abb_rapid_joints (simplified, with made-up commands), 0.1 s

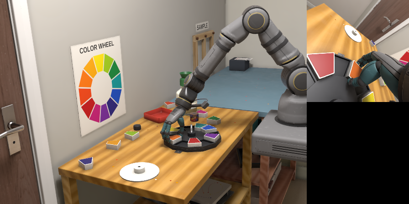R joints -24 29 -5 114 77 27 -109, 450 225 32, 0 1 -100, 49 87 1, 43, tips 13 11 105, 17 66 105, 3 66 106. Torso joints 533. Base. Camera -123 1344 552, 48 -83 -29, -87 -49 -6
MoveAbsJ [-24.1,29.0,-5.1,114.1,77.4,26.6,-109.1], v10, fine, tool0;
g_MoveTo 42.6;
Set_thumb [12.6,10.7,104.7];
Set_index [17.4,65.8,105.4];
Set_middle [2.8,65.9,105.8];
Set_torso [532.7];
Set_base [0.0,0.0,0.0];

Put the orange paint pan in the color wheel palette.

MoveAbsJ [-24.8,29.3,-5.6,113.6,75.4,26.4,-107.0], v30, fine, tool0;
g_MoveTo 27.7;
Set_thumb [13.8,30.3,101.6];
Set_index [16.9,53.3,103.2];
Set_middle [3.1,57.5,104.1];
Set_base [0.0,-0.1,0.0];
